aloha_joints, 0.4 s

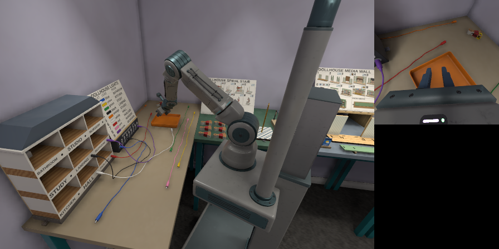R joints -6 50 -34 103 -45 -22 43, 693 -222 878, 67 -25 -70, -10 -96 24, 26. Torso joints 515. Base. Camera -57 652 1426, 45 -75 -49, -86 -52 2
[-0.101, 0.874, -0.589, 1.804, -0.789, -0.386, 0.757, 0.23, 0.515, 0.000, 0.000, 0.000]

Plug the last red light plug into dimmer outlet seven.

[0.147, 0.950, -0.301, 1.473, -0.861, -0.025, 0.964, 0.23, 0.515, 0.000, 0.000, 0.000]
